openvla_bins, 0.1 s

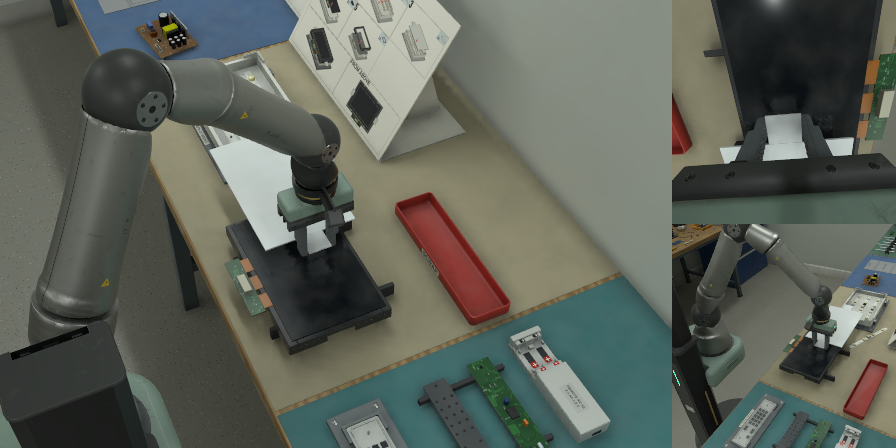R -31 30 1506, 0 67 74, -90 32 -29, 39. Base. Camera 1220, 0 -67 -74

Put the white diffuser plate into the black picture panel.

134 141 116 128 128 128 82 128 128 128
